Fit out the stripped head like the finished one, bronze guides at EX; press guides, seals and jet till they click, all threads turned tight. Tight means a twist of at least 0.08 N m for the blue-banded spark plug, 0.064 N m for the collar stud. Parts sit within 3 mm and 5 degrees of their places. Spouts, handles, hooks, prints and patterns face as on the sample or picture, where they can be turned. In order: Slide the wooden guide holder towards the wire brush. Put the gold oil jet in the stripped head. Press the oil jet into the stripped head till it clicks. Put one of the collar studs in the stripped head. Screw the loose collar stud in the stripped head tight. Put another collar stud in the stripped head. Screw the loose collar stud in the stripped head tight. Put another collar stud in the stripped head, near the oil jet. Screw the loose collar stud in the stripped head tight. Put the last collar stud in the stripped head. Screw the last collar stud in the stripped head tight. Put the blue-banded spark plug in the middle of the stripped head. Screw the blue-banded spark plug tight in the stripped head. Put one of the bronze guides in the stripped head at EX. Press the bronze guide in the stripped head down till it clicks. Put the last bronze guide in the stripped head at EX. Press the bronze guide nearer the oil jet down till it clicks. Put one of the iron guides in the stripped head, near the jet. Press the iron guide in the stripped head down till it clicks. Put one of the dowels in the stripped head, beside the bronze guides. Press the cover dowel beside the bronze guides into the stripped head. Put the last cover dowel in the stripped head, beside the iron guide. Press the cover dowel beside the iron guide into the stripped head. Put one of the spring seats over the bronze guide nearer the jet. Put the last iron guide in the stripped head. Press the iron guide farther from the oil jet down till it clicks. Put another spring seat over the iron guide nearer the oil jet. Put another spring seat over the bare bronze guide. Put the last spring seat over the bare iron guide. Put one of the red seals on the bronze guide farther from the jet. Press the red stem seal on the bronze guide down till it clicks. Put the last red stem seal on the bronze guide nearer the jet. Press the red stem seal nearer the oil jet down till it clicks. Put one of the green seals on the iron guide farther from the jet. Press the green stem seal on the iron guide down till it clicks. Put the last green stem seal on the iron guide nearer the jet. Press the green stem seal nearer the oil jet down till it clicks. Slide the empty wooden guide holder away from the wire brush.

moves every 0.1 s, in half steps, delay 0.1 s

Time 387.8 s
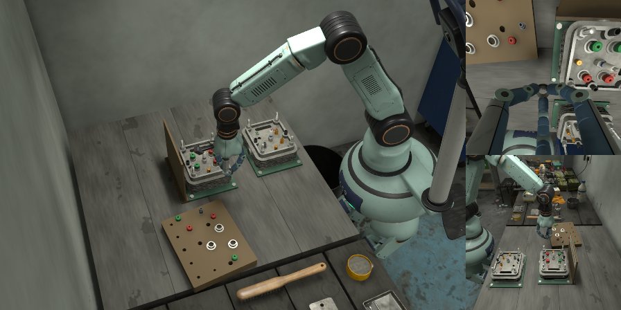C546 R500788511502600498516502599016t500484647i513508646m486508646e569679520

R573492577500524496500
R571492576500524496500
R572490574498524495500
R571490576499522493500
R571492576499522493500
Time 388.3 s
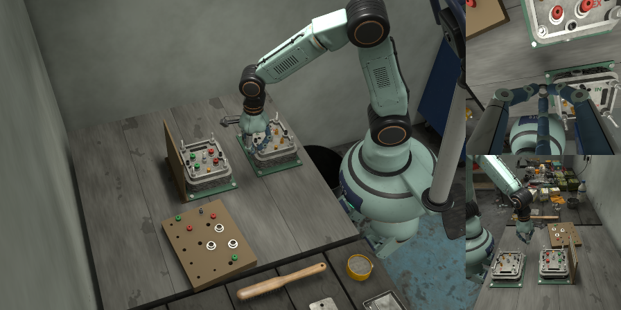C546 R520785532504600494538504592016t500484647i513508646m486508646e584671526

R571492576500524496500
R570492573503524497500
R567496570503524497500
R558504564503522497500
R537528543503518497500
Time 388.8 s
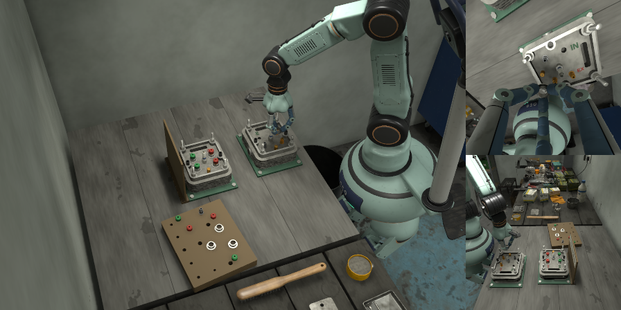C546 R539784552505600493558503581016t500484647i513508646m486508646e595667528

R518552520503512497500
R505556509501506498500
R501546503
R502526501
R501508498502500501500
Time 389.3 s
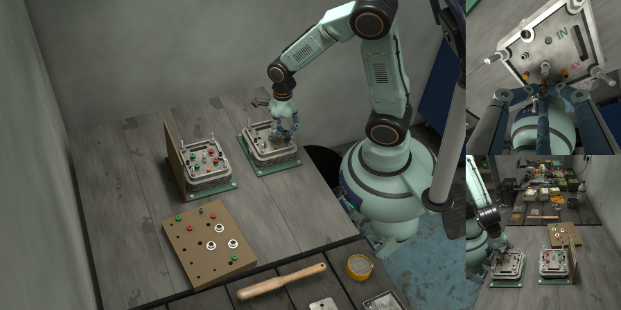C546 R543796557506600493564501576016t500484647i513508646m486508646e589669531

hold
R500500500
hold
R499504502
R497506501
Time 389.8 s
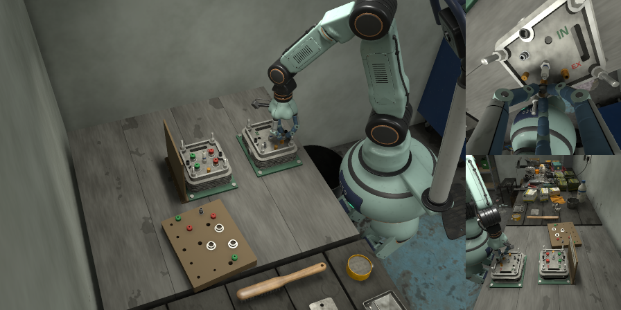C546 R543797557506600494565501576016t500484647i513508646m486508646e589669531

R497510501
R500514500
R500516500
R500516500
R500514500
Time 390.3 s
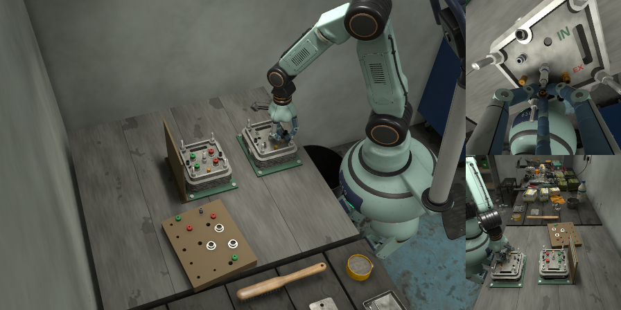C546 R543800557506600494564501576016t500484647i513508646m486508646e586670533

R500514500
R500512500
R500508500
hold
R502504501t500504498i496498498m505497498
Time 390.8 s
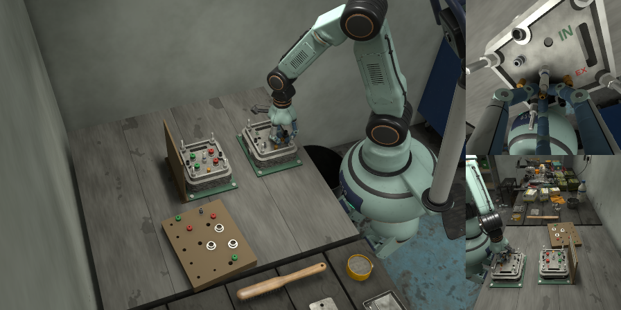C546 R543803557506600494564501576016t500483647i512507646m485508646e583671534

Rt500502499i499499499m502499499
Rt500499500i501501500m499501500
Rt500497500i503502500m497502500
Rt500497500
R499502502
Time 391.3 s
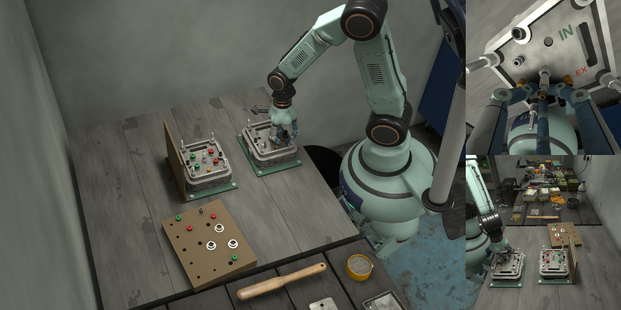C546 R543803557506600494564501577019t500481647i512507645m483509647e583671534

Ri504503501
Ri505503502
hold
Ri506504502
Ri507504502
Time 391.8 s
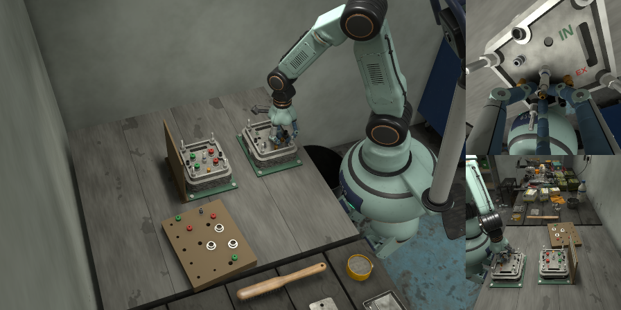C546 R543803557506600494564501576021t500479647i512507645m482510646e583671534

hold
R503502499i508505503
R503504497t500505500i506503502m504498500
Ri503502502
Rt500505500i502501501m503498500
Rt500501500m504497500
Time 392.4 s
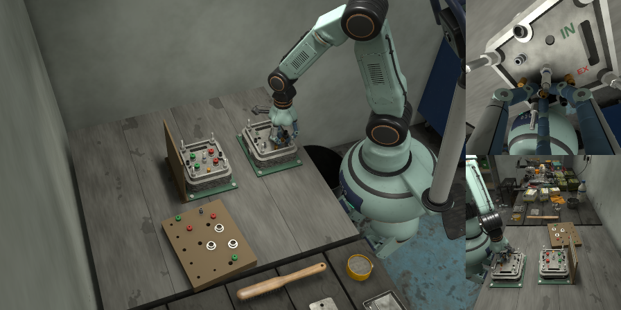C546 R543803556506600494564501577018t500483647i515508646m485509647e584671533

Rt500502499i500501500m501499499
Rt500505497i496498498m505497497
Rt500507497i494497498m507495496
R499504502
R499504504t500505499i496498499m505497498
R499504504t500501499i499499499m502499499
